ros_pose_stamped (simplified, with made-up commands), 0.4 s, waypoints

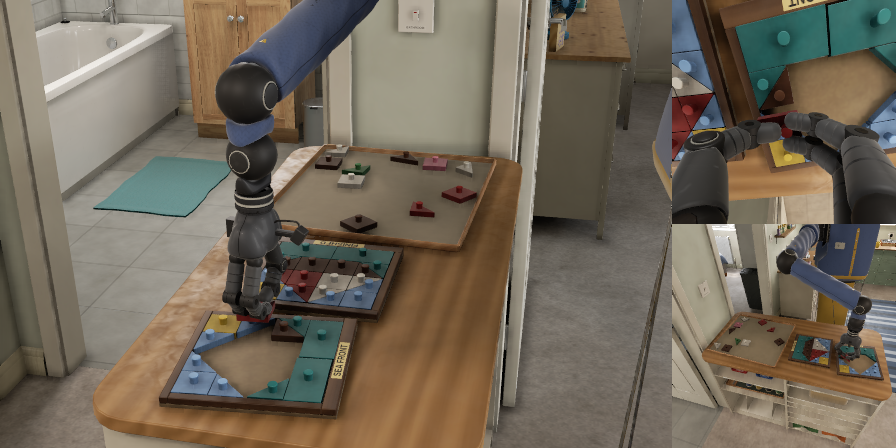R 769 24 55, 0 0 -100, 25 97 0, 2, tips 0 -14 158, 15 10 160, -15 10 160. Base. Camera 439 1244 777, 15 -90 -42, -99 -16 -2
pose: {position: {x: 0.7693, y: 0.0241, z: 0.0552}, orientation: {x: 0.126, y: 0.992, z: 0.002, w: 0.001}}
gripper: {position: 0.0016}
thumb: {thumb_x: 0.0000, thumb_y: -0.0144, thumb_z: 0.1584}
index: {index_x: 0.0152, index_y: 0.0099, index_z: 0.1600}
middle: {middle_x: -0.0152, middle_y: 0.0096, middle_z: 0.1600}
base: {forward: 0.0000, left: 0.0000, turn_left: 0.000}

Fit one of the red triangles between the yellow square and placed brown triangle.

pose: {position: {x: 0.7689, y: 0.0272, z: 0.0510}, orientation: {x: 0.125, y: 0.992, z: 0.004, w: 0.002}}
gripper: {position: 0.0002}
thumb: {thumb_x: 0.0000, thumb_y: -0.0123, thumb_z: 0.1575}
index: {index_x: 0.0152, index_y: 0.0080, index_z: 0.1593}
middle: {middle_x: -0.0152, middle_y: 0.0087, middle_z: 0.1602}
base: {forward: 0.0001, left: 0.0002, turn_left: 0.000}
